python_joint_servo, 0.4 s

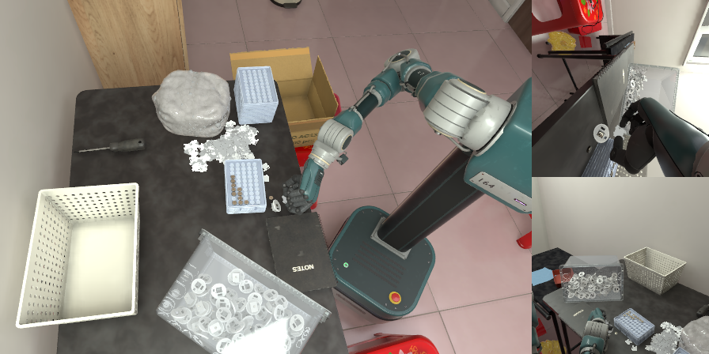R joints -58 23 38 135 54 -29 -77, 296 -392 53, 55 -55 -63, 71 71 -1, 8, tips 17 30 107, 18 62 109, 6 45 65, -10 42 58, -22 41 53. Torso joints 610. Camera 731 -259 949, -45 -21 -87, -56 82 10
arm.servo_j([-1.015, 0.405, 0.665, 2.359, 0.941, -0.499, -1.340])
arm.gripper.move(0.008)
arm.move_thumb(0.017, 0.030, 0.107)
arm.move_index(0.018, 0.062, 0.109)
arm.move_middle(0.006, 0.045, 0.065)
arm.move_ring(-0.010, 0.042, 0.058)
arm.move_little(-0.022, 0.041, 0.053)
torso.move(0.610)

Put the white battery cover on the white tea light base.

arm.servo_j([-1.006, 0.404, 0.655, 2.347, 0.942, -0.496, -1.350])
arm.gripper.move(0.000)
arm.move_thumb(0.017, 0.033, 0.105)
arm.move_index(0.019, 0.057, 0.106)
arm.move_ring(-0.011, 0.042, 0.058)
arm.move_little(-0.021, 0.040, 0.053)
